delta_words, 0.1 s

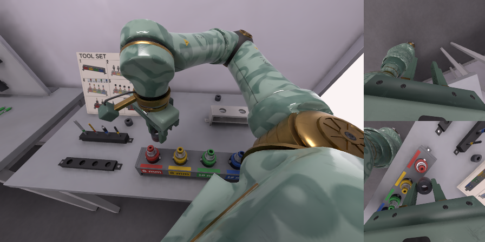R -70 272 214, -9 99 8, -73 -12 67, 35. L -433 258 -217, 0 100 0, -68 0 74, 35. Base. Head -46 46. Camera 1310, 0 72 70, 100 0 0

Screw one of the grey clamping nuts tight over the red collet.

R left 8 up 1 near 7 ccw 9 close 10 L right 0
